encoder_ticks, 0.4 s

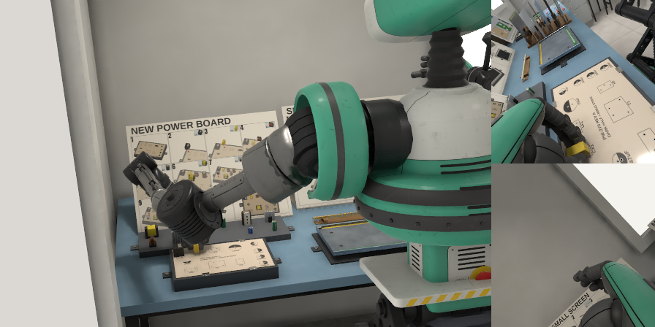R joints 19 16 5 133 33 -55 80, 528 -167 1207, 56 82 -5, 82 -56 11, 96, tips 15 -12 123, 21 106 124, 4 106 125, -13 107 122, -28 104 102. L joints 39 49 -16 61 87 -103 -89, 455 413 852, -14 -3 -99, -8 100 -2, 7, tips 15 -34 124, 24 -56 126, 7 -57 125, -11 -43 56, -22 -42 51. Torso joints 276. Base. Camera -990 482 1505, 94 -13 -31, -16 -99 -6
2267,2236,2107,3566,2428,1425,2955,96,15,-12,123,21,106,124,4,106,125,-13,107,122,-28,104,102,2492,2600,1864,2739,3033,879,1034,7,15,-34,124,24,-56,126,7,-57,125,-11,-43,56,-22,-42,51,276,0,0,2048

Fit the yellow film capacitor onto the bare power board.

2267,2235,2107,3566,2427,1425,2955,96,15,-12,123,21,106,124,4,106,125,-13,107,122,-28,104,102,2492,2597,1861,2731,3030,883,1027,0,16,-47,121,22,-48,124,6,-52,123,-11,-43,56,-22,-41,51,276,0,0,2048
